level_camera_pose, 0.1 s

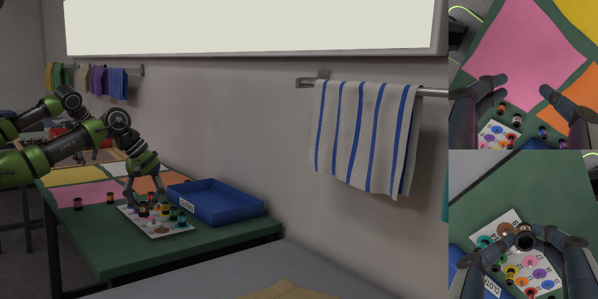R -216 389 1078, 0 100 0, -100 0 -10, 18, tips 0 -18 145, 12 18 146, -12 17 146. L -496 353 1474, 0 100 0, 43 0 90, 45, tips 0 32 145, 12 -30 147, -12 -30 147. Base. Camera 487, 0 21 98, 100 0 0
R446597519500600500400500490018t500500500i500500500m500500500 L376588618500600500543500590045t500500500i500500500m500500500 B500500500

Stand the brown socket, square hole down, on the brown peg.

R455599525500600499400500494003t500513495i500488496m500490497
